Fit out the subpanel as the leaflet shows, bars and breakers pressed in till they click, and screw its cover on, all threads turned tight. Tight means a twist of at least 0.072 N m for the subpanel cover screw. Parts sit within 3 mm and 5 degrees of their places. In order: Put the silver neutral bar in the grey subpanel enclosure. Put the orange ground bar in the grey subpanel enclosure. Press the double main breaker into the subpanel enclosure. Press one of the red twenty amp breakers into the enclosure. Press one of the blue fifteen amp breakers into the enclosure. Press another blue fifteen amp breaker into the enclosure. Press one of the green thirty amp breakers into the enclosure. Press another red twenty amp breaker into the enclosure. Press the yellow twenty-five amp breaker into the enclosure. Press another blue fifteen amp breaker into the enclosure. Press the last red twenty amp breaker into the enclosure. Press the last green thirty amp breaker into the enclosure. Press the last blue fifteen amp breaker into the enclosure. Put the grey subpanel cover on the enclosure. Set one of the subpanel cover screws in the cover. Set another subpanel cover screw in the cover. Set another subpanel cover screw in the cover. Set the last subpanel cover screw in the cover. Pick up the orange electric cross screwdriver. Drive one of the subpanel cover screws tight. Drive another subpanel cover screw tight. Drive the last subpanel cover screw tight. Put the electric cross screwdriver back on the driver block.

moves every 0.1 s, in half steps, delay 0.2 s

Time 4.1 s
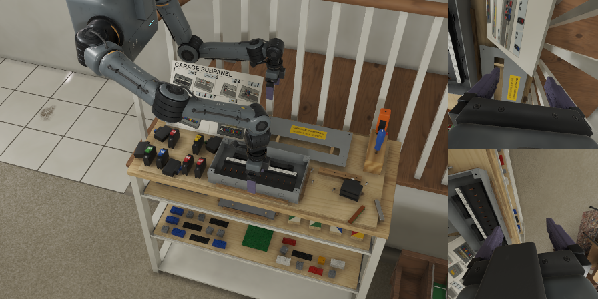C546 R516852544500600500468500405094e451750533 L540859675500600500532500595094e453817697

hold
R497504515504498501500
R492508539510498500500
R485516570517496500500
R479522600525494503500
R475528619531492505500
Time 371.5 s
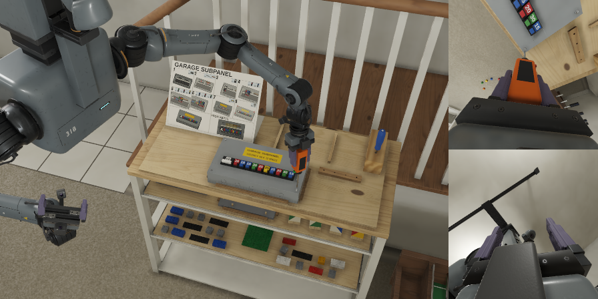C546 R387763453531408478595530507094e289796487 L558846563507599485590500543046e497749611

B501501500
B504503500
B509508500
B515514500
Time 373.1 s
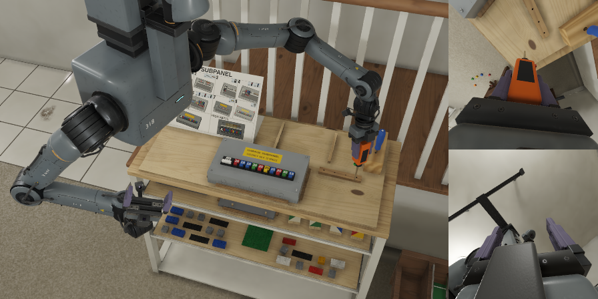C546 R451763460531408478595530507094e356796495 L621847570507599485591500542046e564749618

B546542500
B543539499
B539536499
B535533500
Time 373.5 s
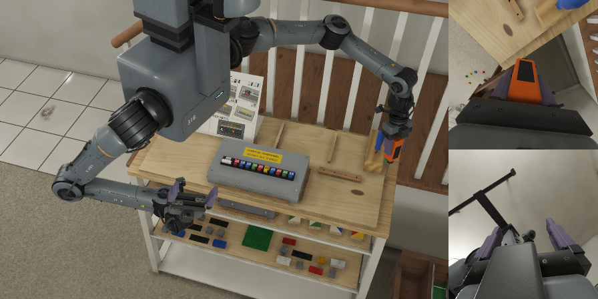C546 R476763463531408478595530507094e378796497 L647847573507599485591500542046e586749621

B530528500
B525523500
B520518500
B513512500
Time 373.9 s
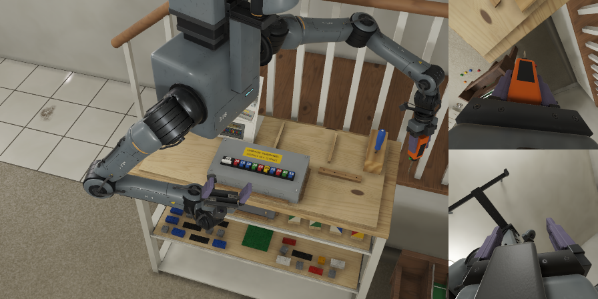C546 R498763465531408478595530507094e399796500 L669847575507599485591500542046e607749623

B507506500
hold
hold
hold
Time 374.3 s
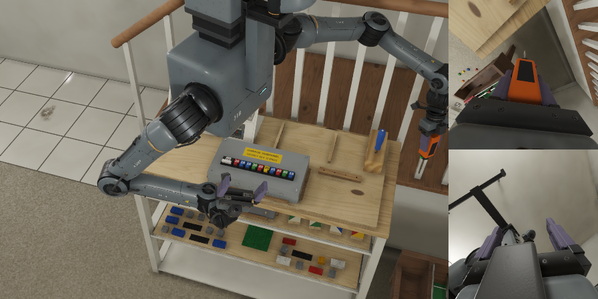C546 R506763466531408478595530507094e408796501 L677847576507599485591500542046e616749624

hold
hold
L494480513500504500500
L487466530500510500500
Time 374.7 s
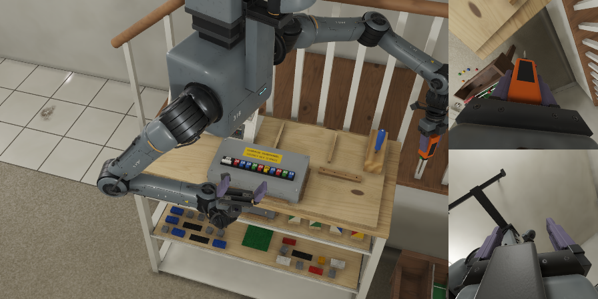C546 R506763466531408478595530507094e407796501 L677847576507599485591500542046e616749624

L477464557501520498500
L463474577500530500500
L453486594500538500500
L450496602500542500500
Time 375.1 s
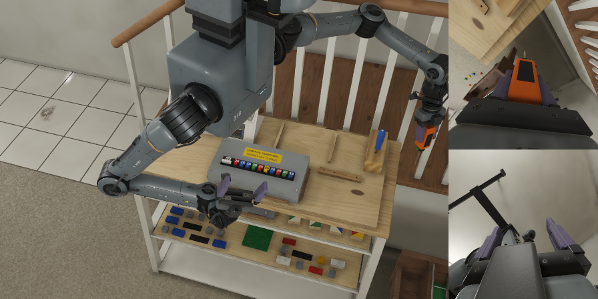C546 R506763466531408478595530507094e407796501 L673841585506599485595499532046e613746632

L451498605502544501500
L452498603502544501500
L453498602500542500500
L454500597499540502500
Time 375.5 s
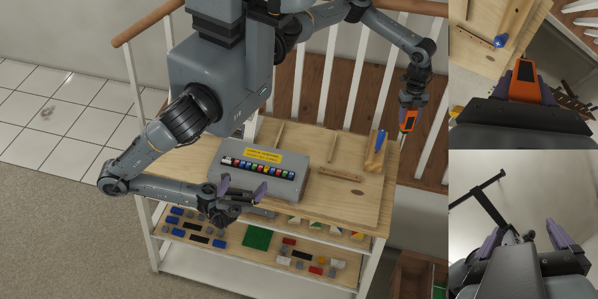C546 R506763466531408478595531507094e407796501 L660840610500599485600499495046e601740652

L461506583500534500500
L471516563500526500500
L481528538500516500500
L492532519500508500500
